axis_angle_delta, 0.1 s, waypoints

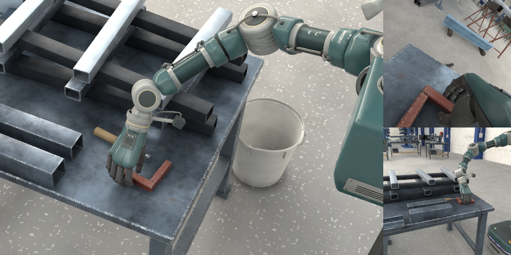R 566 9 679, -5 -6 -100, 9 99 -6, 31, tips 15 23 124, 21 70 125, 4 70 125, -12 70 122, -27 72 109. Camera 158 906 1923, 20 -66 -73, -92 -37 9

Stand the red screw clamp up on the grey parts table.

position: 1.0 -0.1 0.0; rotation: 0.13 0.99 -0.03 4.5; gripper: 3.2; thumb: 0.0 -0.1 0.0; index: 0.0 0.0 0.0; middle: 0.0 0.0 0.0; ring: 0.0 0.0 0.0; little: -0.1 -0.1 0.0
